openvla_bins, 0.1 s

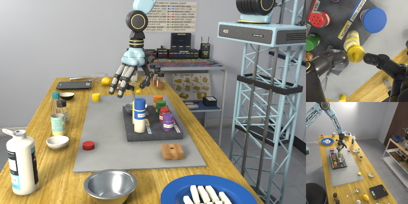R -70 -56 1312, -2 95 30, -76 18 -62, 29, tips 0 -30 158, 30 104 172, 0 22 160, -30 104 172. Base. Camera 1455, 2 -95 -31

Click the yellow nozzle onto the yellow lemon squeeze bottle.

129 136 133 128 126 128 24 128 128 128 128 128 128 128 128 128 128 128 128 128 128 128
